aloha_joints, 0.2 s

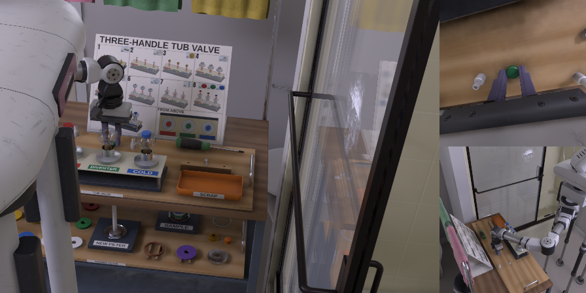R joints -27 87 95 95 94 85 120, 738 -190 870, -1 0 -100, 15 99 0, 23. Torso joints 671. Base. Camera -644 -339 1700, 85 -10 -52, -8 -99 7
[-0.466, 1.515, 1.664, 1.660, 1.632, 1.489, 2.093, 0.21, 0.671, 0.000, 0.000, 0.000]

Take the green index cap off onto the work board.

[-0.467, 1.513, 1.666, 1.661, 1.635, 1.486, 2.092, 0.30, 0.671, 0.000, 0.000, 0.000]
